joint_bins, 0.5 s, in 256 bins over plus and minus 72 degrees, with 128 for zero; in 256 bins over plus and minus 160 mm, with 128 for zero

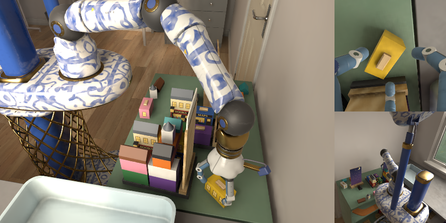R joints 17 73 -41 62 46 60 81, 546 -351 68, 0 1 -100, -76 -65 0, 75, tips 0 -46 146, 39 23 147, -40 23 146. Torso joints 584. Base. Camera 434 -728 649, -7 76 -65, 100 8 -1

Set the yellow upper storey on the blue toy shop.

129 132 130 125 129 126 128 135 128 128 128 128 128 128 128 128 128 128 128 128 128
